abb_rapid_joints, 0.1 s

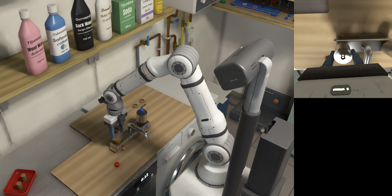R joints -17 21 112 0 47 13, 510 137 113, 0 -1 -100, 7 -100 1, 53. Torso joints 481. Base. Camera -306 886 1147, 51 -61 -61, -77 -64 0
MoveAbsJ [-17.1,20.8,112.5,-0.4,47.1,13.4], vmax, fine, tool0;
g_MoveTo 53.1;
Set_torso [480.6];
Set_base [0.0,0.0,0.0];

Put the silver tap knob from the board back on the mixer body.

MoveAbsJ [-17.1,21.7,113.0,-0.4,45.5,15.9], vmax, fine, tool0;
g_MoveTo 43.2;
Set_base [0.1,0.0,0.0];
